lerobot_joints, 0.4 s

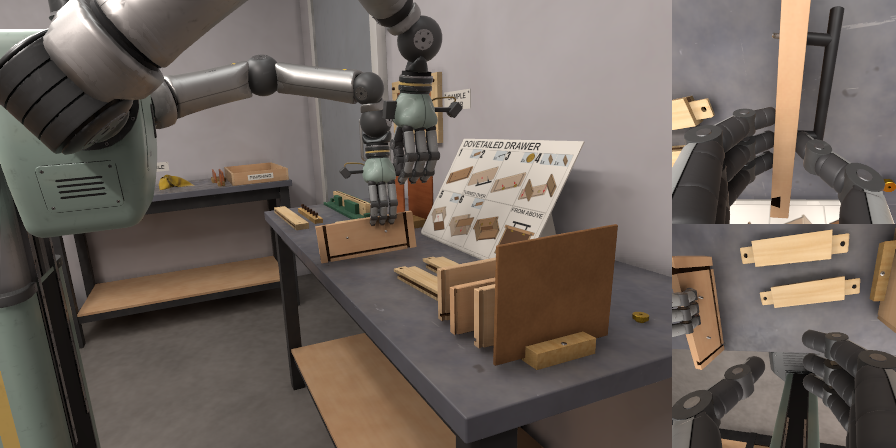R joints 126 13 -124 82 -60 44 -108, 588 -47 1038, -5 18 -98, 1 -98 -18, 34, tips 0 -27 145, 23 25 146, 0 25 147, -23 24 147. L joints 105 25 -115 76 -72 23 40, 618 167 903, -4 -10 -99, 20 97 -11, 12, tips 0 16 144, 23 -14 146, 0 -14 146, -23 -14 145. Torso joints 679. Base. Camera 200 -820 1141, 28 93 -22, 95 -31 -7
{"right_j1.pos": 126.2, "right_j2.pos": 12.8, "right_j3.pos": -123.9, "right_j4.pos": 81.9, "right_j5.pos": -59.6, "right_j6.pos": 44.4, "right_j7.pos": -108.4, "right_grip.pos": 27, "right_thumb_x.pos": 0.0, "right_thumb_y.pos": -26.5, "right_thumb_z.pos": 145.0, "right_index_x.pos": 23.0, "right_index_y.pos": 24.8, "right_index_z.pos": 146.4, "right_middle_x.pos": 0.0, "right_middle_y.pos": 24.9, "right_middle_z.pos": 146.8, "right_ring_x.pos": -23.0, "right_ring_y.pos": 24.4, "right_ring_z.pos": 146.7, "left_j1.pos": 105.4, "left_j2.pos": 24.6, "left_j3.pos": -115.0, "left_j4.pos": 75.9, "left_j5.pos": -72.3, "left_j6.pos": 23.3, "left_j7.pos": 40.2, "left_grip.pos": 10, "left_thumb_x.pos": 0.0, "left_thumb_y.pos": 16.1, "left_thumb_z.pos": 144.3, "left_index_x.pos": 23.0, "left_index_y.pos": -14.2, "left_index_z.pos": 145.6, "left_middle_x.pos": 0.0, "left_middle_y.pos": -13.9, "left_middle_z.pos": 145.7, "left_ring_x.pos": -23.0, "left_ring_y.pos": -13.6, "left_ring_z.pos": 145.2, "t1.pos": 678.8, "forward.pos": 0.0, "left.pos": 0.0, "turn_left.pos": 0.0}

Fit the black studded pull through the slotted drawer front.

{"right_j1.pos": 126.2, "right_j2.pos": 12.7, "right_j3.pos": -123.9, "right_j4.pos": 81.9, "right_j5.pos": -59.6, "right_j6.pos": 44.4, "right_j7.pos": -108.3, "right_grip.pos": 27, "right_thumb_x.pos": 0.0, "right_thumb_y.pos": -27.0, "right_thumb_z.pos": 144.9, "right_index_x.pos": 23.0, "right_index_y.pos": 25.1, "right_index_z.pos": 146.4, "right_middle_x.pos": 0.0, "right_middle_y.pos": 25.0, "right_middle_z.pos": 146.7, "right_ring_x.pos": -23.0, "right_ring_y.pos": 24.8, "right_ring_z.pos": 146.8, "left_j1.pos": 100.6, "left_j2.pos": 33.2, "left_j3.pos": -110.2, "left_j4.pos": 74.8, "left_j5.pos": -67.8, "left_j6.pos": 27.1, "left_j7.pos": 43.2, "left_grip.pos": 0, "left_thumb_x.pos": 0.0, "left_thumb_y.pos": -5.9, "left_thumb_z.pos": 133.3, "left_index_x.pos": 23.0, "left_index_y.pos": -1.4, "left_index_z.pos": 140.0, "left_middle_x.pos": 0.0, "left_middle_y.pos": -2.2, "left_middle_z.pos": 141.3, "left_ring_x.pos": -23.0, "left_ring_y.pos": -3.6, "left_ring_z.pos": 141.2, "t1.pos": 679.0, "forward.pos": 0.0, "left.pos": -0.1, "turn_left.pos": 0.0}
